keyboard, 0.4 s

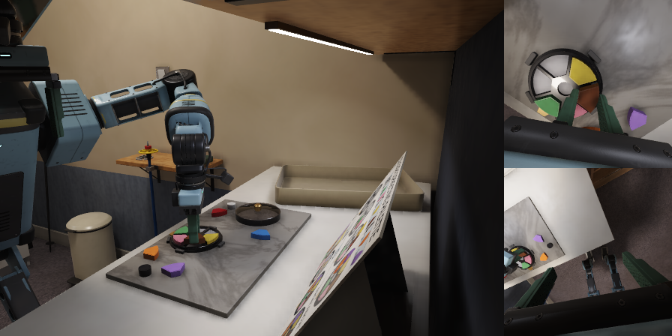R -342 81 493, 0 100 0, -63 0 -77, 110. L -142 372 769, 0 100 0, 6 0 -100, 32. Base. Camera 1200, 0 26 96, 100 1 0

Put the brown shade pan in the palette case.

L> a2 f8 s1 e1 x3
